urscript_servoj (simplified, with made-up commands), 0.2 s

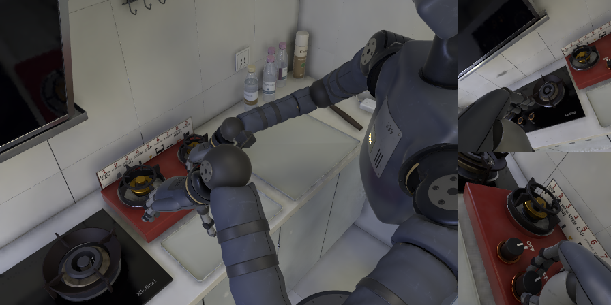R joints 18 42 -37 92 21 -53 40, 548 -295 95, 1 0 -100, 100 -5 1, 27, tips 15 26 124, 24 69 125, 7 68 125, -10 42 56, -22 41 51. L joints 63 46 -46 123 61 -91 38, 494 150 435, 0 0 -100, -91 41 0, 96, tips 15 12 123, 21 -106 124, 4 -106 125, -13 -107 122, -28 -104 102. Torso joints 875. Base. Camera 357 603 1026, 8 -73 -67, -100 -8 -3
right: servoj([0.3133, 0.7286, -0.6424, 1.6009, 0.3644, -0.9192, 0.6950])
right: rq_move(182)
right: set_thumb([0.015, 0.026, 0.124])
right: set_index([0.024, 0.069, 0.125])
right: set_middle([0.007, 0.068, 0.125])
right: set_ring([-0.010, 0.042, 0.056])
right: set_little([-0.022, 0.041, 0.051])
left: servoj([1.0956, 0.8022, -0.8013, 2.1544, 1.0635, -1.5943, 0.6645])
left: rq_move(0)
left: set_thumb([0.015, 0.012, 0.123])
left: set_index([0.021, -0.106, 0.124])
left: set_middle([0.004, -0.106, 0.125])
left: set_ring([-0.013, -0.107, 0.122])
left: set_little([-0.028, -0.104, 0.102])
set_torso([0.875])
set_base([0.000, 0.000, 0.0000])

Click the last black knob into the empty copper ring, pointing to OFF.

right: servoj([0.3111, 0.7221, -0.6442, 1.5870, 0.3583, -0.9068, 0.6939])
right: rq_move(222)
right: set_thumb([0.018, 0.055, 0.113])
right: set_index([0.022, 0.053, 0.121])
right: set_middle([0.006, 0.054, 0.120])
right: set_ring([-0.011, 0.042, 0.057])
set_base([0.000, 0.000, -0.0001])
